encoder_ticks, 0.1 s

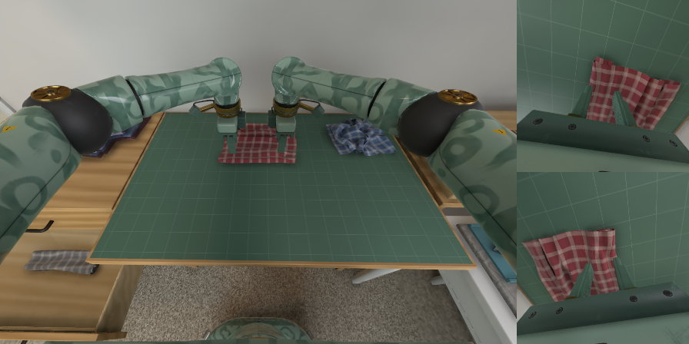R joints 97 8 -95 54 120 -99 -13, 624 -70 861, 1 0 -100, -100 1 -1, 37. L joints 98 10 -98 56 121 -98 -14, 622 81 860, 1 0 -100, 100 -1 1, 37. Torso joints 253. Base. Head 0 52. Camera 178 0 1280, 62 0 -78, 0 -100 0
3153,2142,968,2668,3412,920,1902,37,3166,2161,938,2689,3428,938,1883,37,253,0,0,2048,2049,2635

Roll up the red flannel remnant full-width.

3146,2157,963,2704,3401,932,1920,37,3160,2177,933,2725,3416,951,1899,37,253,0,0,2048,2049,2636
